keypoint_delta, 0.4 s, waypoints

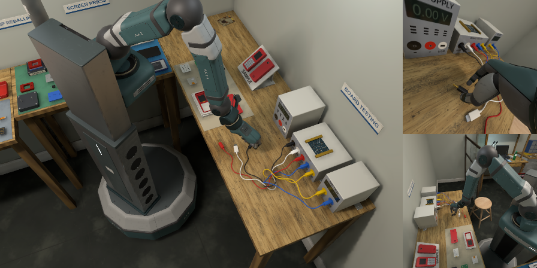R 169 1078 692, 13 98 16, 77 1 -64, 14, tips 14 26 124, 15 67 126, 6 43 74. Base. Camera 1908, -2 83 56, 100 2 0

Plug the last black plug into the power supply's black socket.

R502515502503501497497500503t501504501i501493500m500500500 B500500500
